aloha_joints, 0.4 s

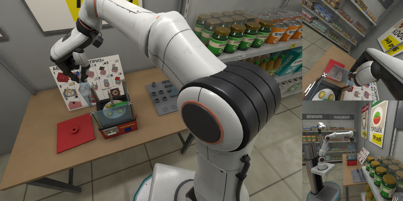R joints -48 15 75 13 86 -97, 357 535 377, 3 9 -100, -39 92 7, 0, tips 22 56 176, 24 74 178, 9 64 89, -14 61 80, -31 59 73. Torso joints 428. Base. Camera 16 173 722, 63 12 -77, 19 -98 0
[-0.830, 0.254, 1.300, 0.220, 1.499, -1.701, 0.00, 0.022, 0.056, 0.176, 0.024, 0.074, 0.178, 0.009, 0.064, 0.089, -0.014, 0.061, 0.080, -0.031, 0.059, 0.073, 0.428, 0.000, 0.000, 0.000]

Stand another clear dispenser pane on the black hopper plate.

[-0.828, 0.233, 1.356, 0.257, 1.450, -1.707, 0.00, 0.024, 0.072, 0.171, 0.026, 0.058, 0.171, 0.009, 0.064, 0.089, -0.015, 0.061, 0.079, -0.030, 0.059, 0.073, 0.428, 0.000, 0.000, 0.000]
